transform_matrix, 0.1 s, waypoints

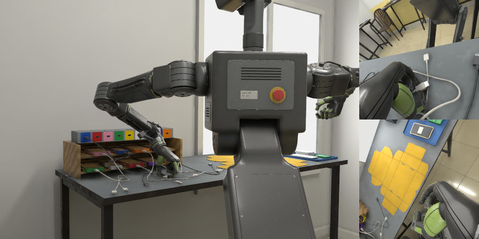R 471 -420 265, -3 91 -42, 55 -33 -77, 8, tips 17 30 107, 18 64 108, 6 44 74, -10 40 66, -21 39 59. L 331 258 -4, -15 9 -98, 51 86 0, 3, tips 18 -33 106, 18 -59 107, 6 -44 69, -10 -40 62, -21 -40 56. Base. Camera -1055 302 303, 100 -7 -5, -7 -100 1
right matrix: 0.835 0.549 -0.035 0.471 0.255 -0.330 0.909 -0.420 0.488 -0.768 -0.416 0.265; gripper: 0.008; thumb: 0.017 0.030 0.107; index: 0.018 0.064 0.108; middle: 0.006 0.044 0.074; ring: -0.010 0.040 0.066; little: -0.021 0.039 0.059
left matrix: -0.848 0.508 -0.152 0.331 0.500 0.861 0.093 0.258 0.178 0.003 -0.984 -0.004; gripper: 0.003; thumb: 0.018 -0.033 0.106; index: 0.018 -0.059 0.107; middle: 0.006 -0.044 0.069; ring: -0.010 -0.040 0.062; little: -0.021 -0.040 0.056
base: 0.000 0.000 0.000

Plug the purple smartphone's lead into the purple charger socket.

right matrix: 0.835 0.549 -0.035 0.471 0.255 -0.330 0.909 -0.420 0.488 -0.767 -0.416 0.265; gripper: 0.009; index: 0.018 0.063 0.108; middle: 0.006 0.044 0.075; ring: -0.010 0.041 0.065
left matrix: -0.847 0.509 -0.153 0.331 0.500 0.861 0.094 0.258 0.180 0.003 -0.984 0.006; gripper: 0.000; thumb: 0.019 -0.041 0.102; index: 0.020 -0.049 0.103; middle: 0.006 -0.044 0.066; ring: -0.009 -0.040 0.059; little: -0.021 -0.039 0.055
